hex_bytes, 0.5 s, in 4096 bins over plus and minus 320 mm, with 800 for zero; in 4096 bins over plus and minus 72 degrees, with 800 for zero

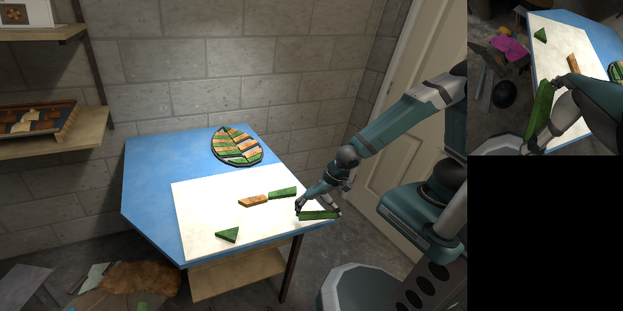R 317 625 586, 25 93 -27, -88 34 34, 96, tips 16 -24 116, 21 118 117, 4 117 119. Base. Camera 711, 1 54 84, 100 -2 0

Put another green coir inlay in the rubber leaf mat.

8E578A7E4935953C23000800800800800800800800800800800800800
